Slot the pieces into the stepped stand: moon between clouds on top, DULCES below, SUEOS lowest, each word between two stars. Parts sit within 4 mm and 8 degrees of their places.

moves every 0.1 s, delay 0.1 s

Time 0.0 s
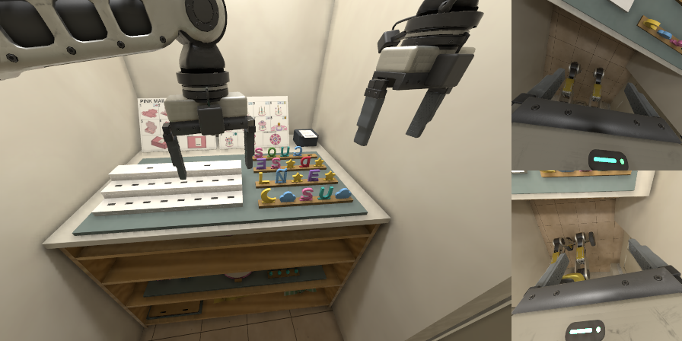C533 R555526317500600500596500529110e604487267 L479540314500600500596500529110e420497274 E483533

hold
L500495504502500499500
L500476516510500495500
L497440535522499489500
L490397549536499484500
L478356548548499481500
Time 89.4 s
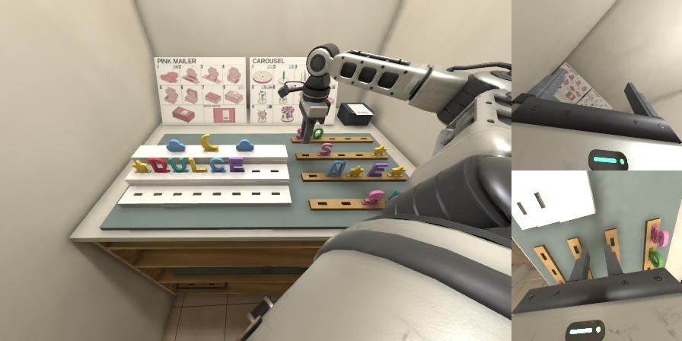C544 R542575367500600500500500600028e592525315 L416413300492514599581444515110e407469214 E462544

R550518520
R541515516
R528510511
R516505506
R506502503
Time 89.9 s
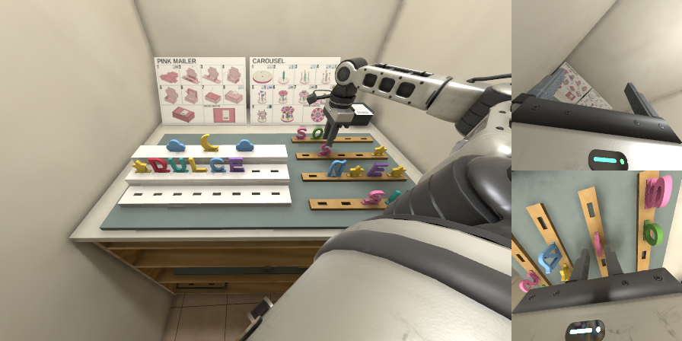C544 R561582374500600500500500600028e596527311 L416413300491514599581444515110e407469214 E462544

hold
hold
hold
R500513500
R500526500
R500526500
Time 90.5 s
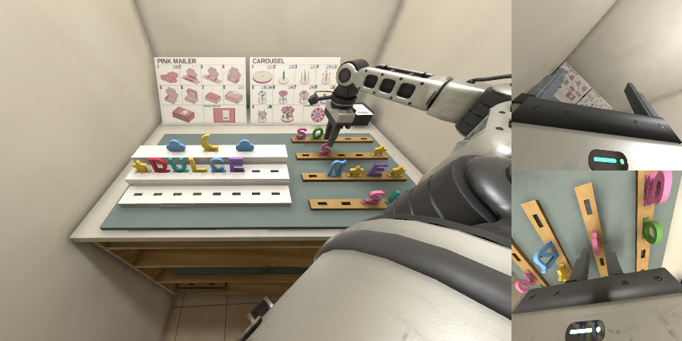C544 R562586375500600500500500600028e596527311 L416413300491514599581444515110e407469214 E462544

R500517500500500501472
R500508499
R500502500500500500500
hold
R500499500
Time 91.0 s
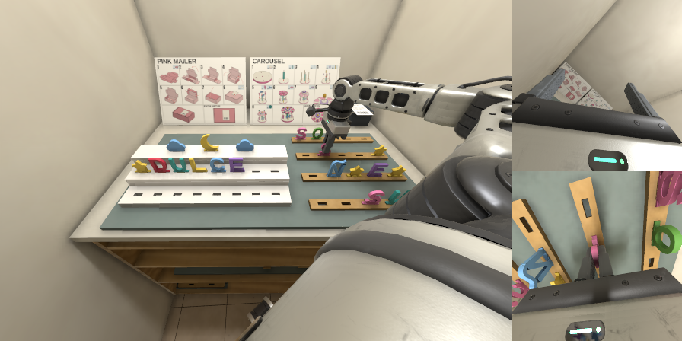C544 R561592375500600500500500600009e596527312 L416413300491514599581444515110e407469214 E462544

R500486500
R500468500
R499450499
R494441497
R478448489
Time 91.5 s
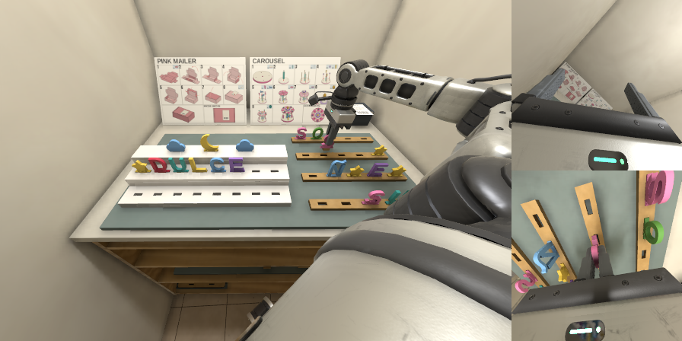C544 R561576374500600500500500600009e596526311 L416413300491514599581444515110e407469214 E462544

R460461481
R447476475
R442488472
R440497470e483490516 Le500499500
R440501470
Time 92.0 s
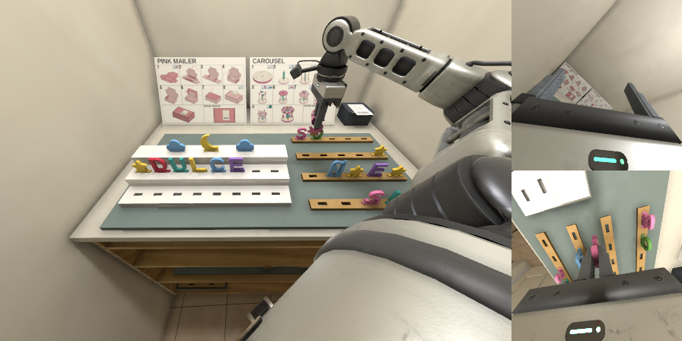C544 R537561363500600500500500600009e589523318 L416413300491514599581444515110e407469214 E462544

R440502471
R440507470
R442513471
R447519474
R461524481e472497514
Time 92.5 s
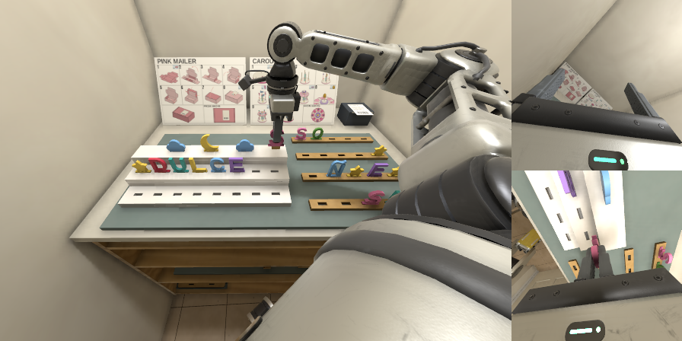C544 R506565347501600500500500600009e573519329 L416414300491514599581444515110e407469214 E462544

R477525489
R491518496
R498510499
R500504501
R500502501
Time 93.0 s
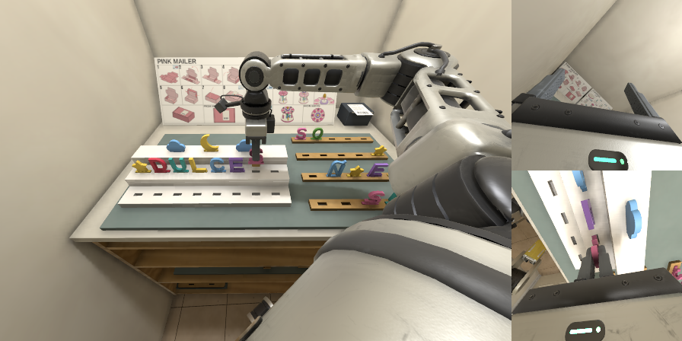C544 R497574343500600500500500600009e568519332 L416414300491514599581444515110e406469214 E462544

hold
hold
hold
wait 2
R500509499
R501518499
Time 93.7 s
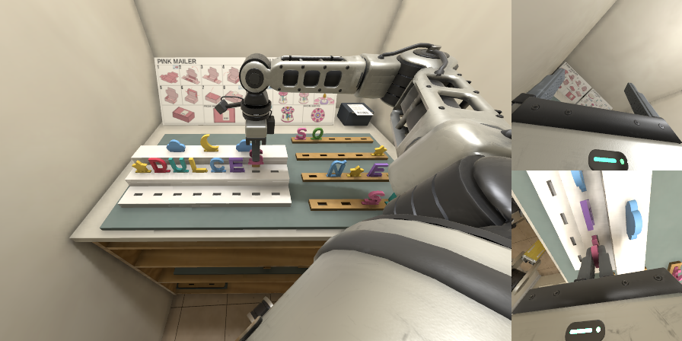C544 R497576343500600500500500600009e568520332 L416414300491514599581444515110e406469214 E462544

R501519500
R500514500
R500509500
R500505500
hold
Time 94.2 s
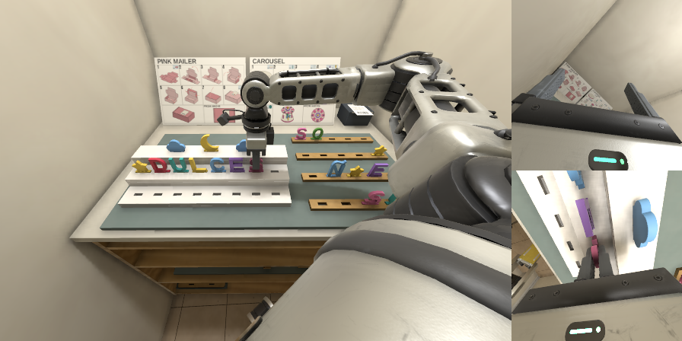C544 R497583343500600500500500600009e568522332 L416414300491514599581444515110e406469214 E462544

hold
R500501500500500500519
hold
hold
hold
R501492500
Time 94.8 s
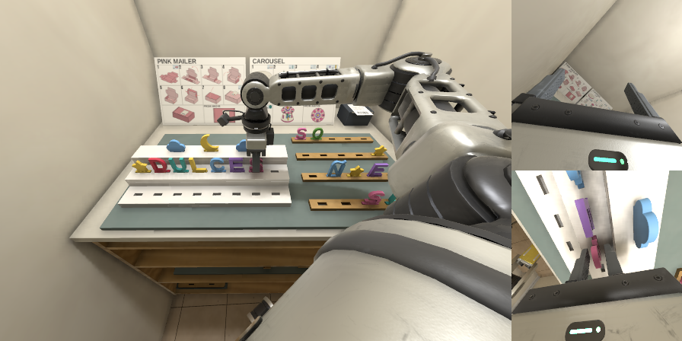C544 R497583343500600500500500600028e568522332 L416414300491514599581444515110e406469214 E462544

R502478500
R511465503
R526458508
R542463512
R553477515
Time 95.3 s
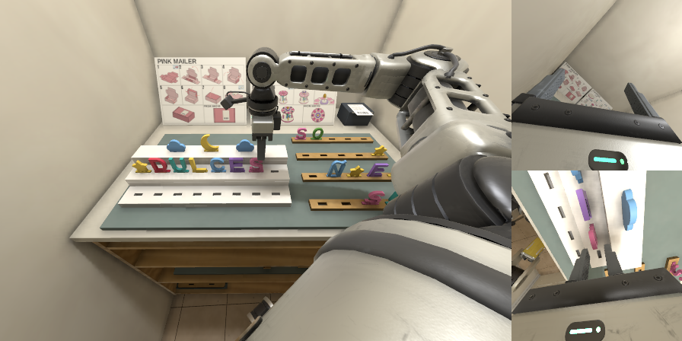C544 R505568345500600500500500600028e577520327 L416414300491514599581444515110e407469214 E462544

R559491516
R561500517
R561505517
R561509517
R560512517
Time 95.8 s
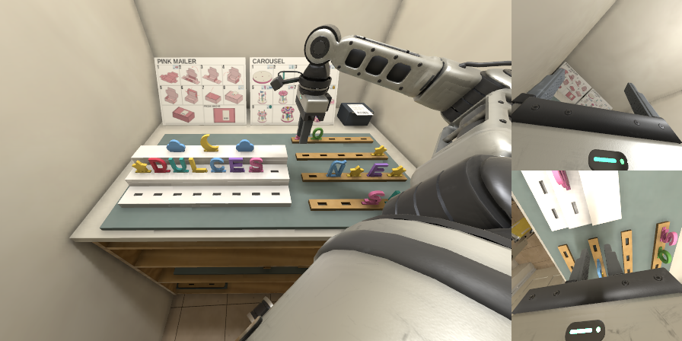C544 R536565354499600500500500600028e596526311 L416414300492514599581444515110e406469214 E462544

R560514517e519511473
R560516517e515512476
R559516517
R559516517
R560516516
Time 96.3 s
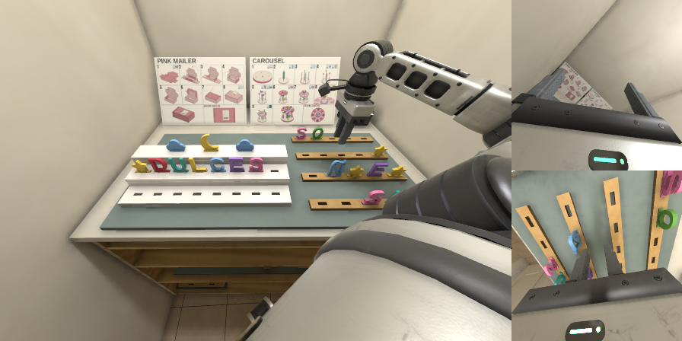C544 R568573363499600500500500600028e604530300 L416413300492514599581444515110e407469214 E462544

R559516517
R559516517
R557515517e497503504
R555515516e495501509
R546512514
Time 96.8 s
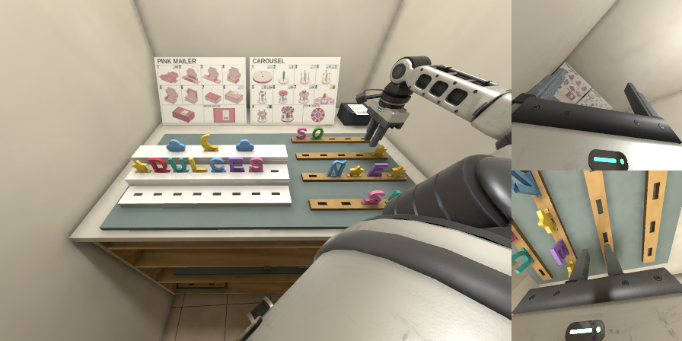C544 R600581371499600499500501600028e604530300 L416414300491514599581444515110e406469214 E462544

R532509510
R517504507
R506501503
R501500501
R500500501
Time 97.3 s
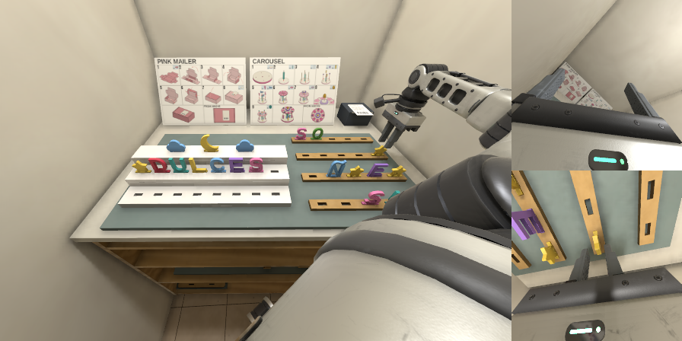C544 R613585374500600500500500600028e602529303 L416414300491514599581444515110e406469214 E462544

hold
hold
R499512500
R499524500
R500523500
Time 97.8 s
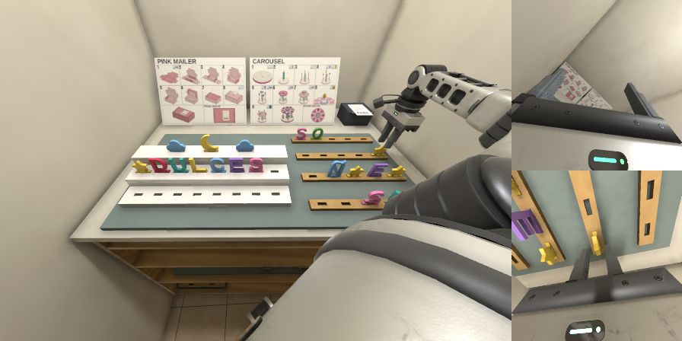C544 R612588374500600500500500600028e602529303 L416414300491514599581444515110e406469214 E462544

R500515501500500500472
R500507500
hold
R500501500
R500499500
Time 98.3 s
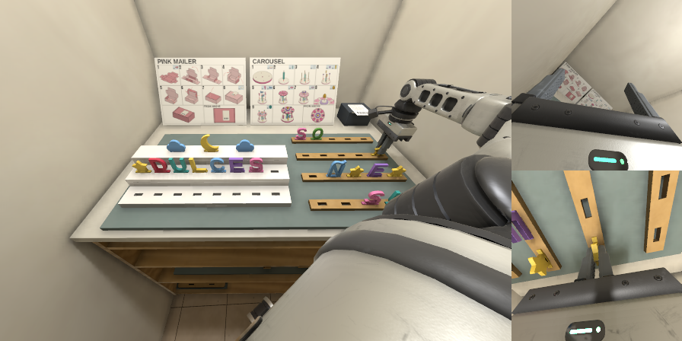C544 R613594375500600500500500600008e601529304 L416414300491514599581444515110e406469214 E462544

R499487500
R499471500
R499454500
R497445499
R482448494
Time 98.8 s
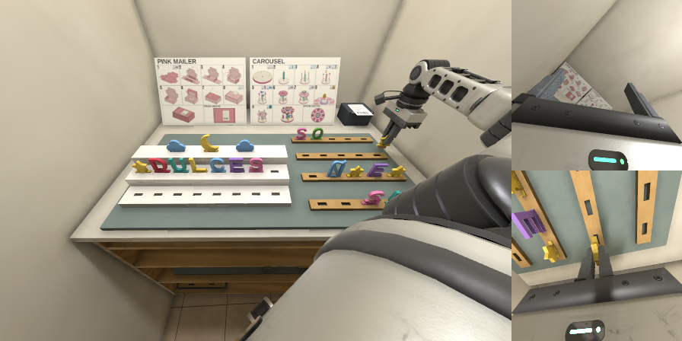C544 R612576374500600500500500600009e602528303 L416414300491514599581444515110e406469214 E462544

R464459489e502504496
R451473484
R444485482
R441495481
R439500481
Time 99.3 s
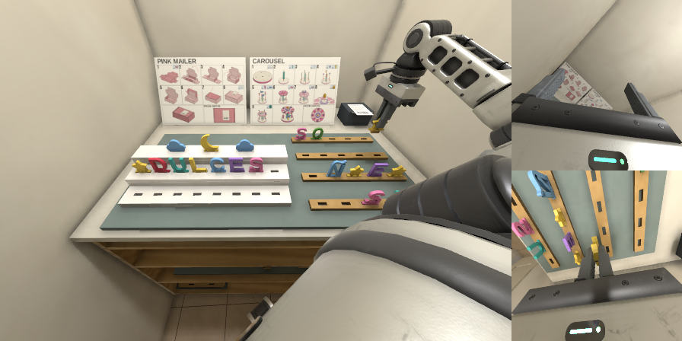C544 R587563367501600501500499600009e604530300 L416414300491514599581444515110e407469214 E462544

R438502480
R438503480
R438504480
R439504480
R438504480
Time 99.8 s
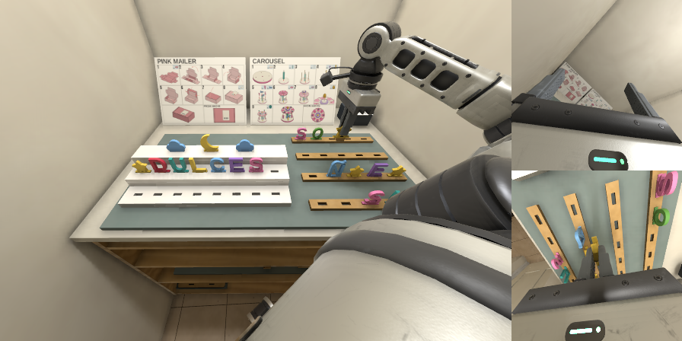C544 R555564357501600501500499600009e601528304 L416414300491514599581444515110e407469214 E462544

R438504481
R439505481
R440506480
R442510481e471490527
R446515483e470490526
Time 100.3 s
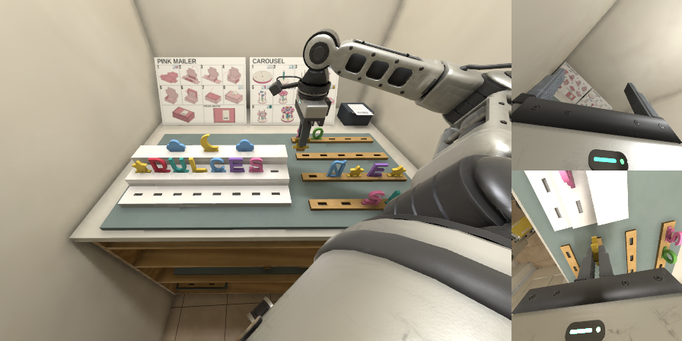C544 R523567347501600500500500600009e588523319 L416414300491514599581444515110e406469214 E462544

R461520488e478494518
R477522493
R491517497
R498509499
R500504500
